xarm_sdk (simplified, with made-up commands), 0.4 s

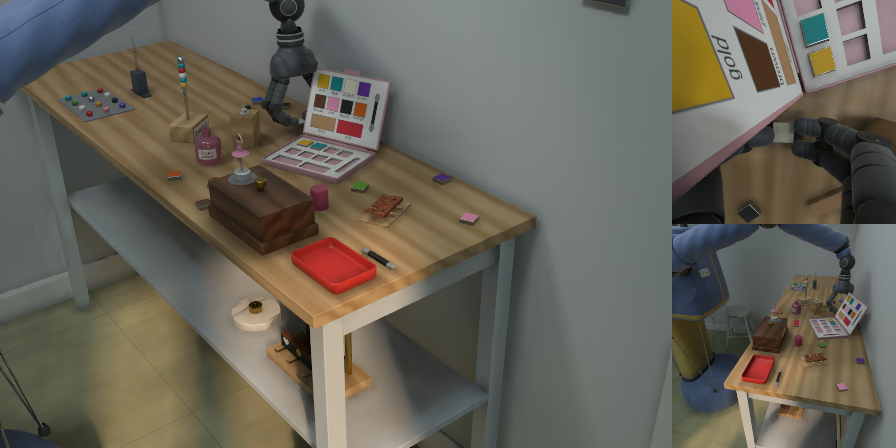R 923 16 23, 0 -9 -100, -100 1 0, 20, tips 0 -23 159, 15 20 160, -15 20 160. Base. Camera 12 -1457 717, 49 72 -49, 82 -58 -3
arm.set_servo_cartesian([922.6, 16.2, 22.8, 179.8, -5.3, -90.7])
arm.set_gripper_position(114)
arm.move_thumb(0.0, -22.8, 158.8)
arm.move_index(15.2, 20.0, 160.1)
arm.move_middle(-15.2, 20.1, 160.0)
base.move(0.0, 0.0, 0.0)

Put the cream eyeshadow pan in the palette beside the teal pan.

arm.set_servo_cartesian([920.9, 17.4, 114.4, 180.7, -5.2, -92.8])
arm.set_gripper_position(32)
arm.move_thumb(0.0, -18.3, 156.6)
arm.move_index(15.2, 16.0, 158.4)
arm.move_middle(-15.2, 17.4, 158.7)
base.move(0.1, 0.0, 0.0)
